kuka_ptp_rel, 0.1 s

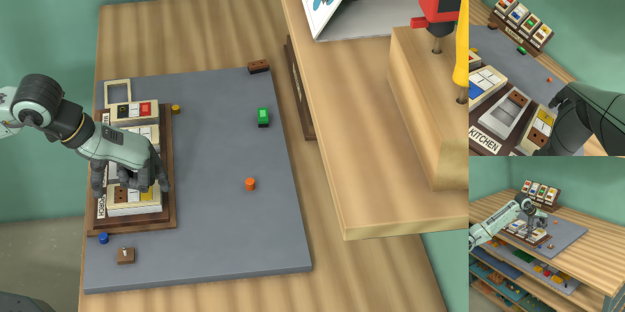R joints 26 -6 122 9 -81 -15, 490 -145 79, -1 -2 -100, 99 -17 -1, 72, tips 19 -6 148, 19 118 150, 8 52 87, -13 49 76. Torso joints 687. Camera 460 -1171 1071, 16 72 -68, 96 -26 -5

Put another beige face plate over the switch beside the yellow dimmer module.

PTP_REL {A1 0.07, A2 0.39, A3 0.17, A4 0.03, A5 -0.57, A6 0.03}
GRIP(61.3)
SET_thumb({thumb_x 0.0, thumb_y 3.6, thumb_z 0.1})
SET_index({index_x 0.0, index_y -4.0, index_z -0.1})
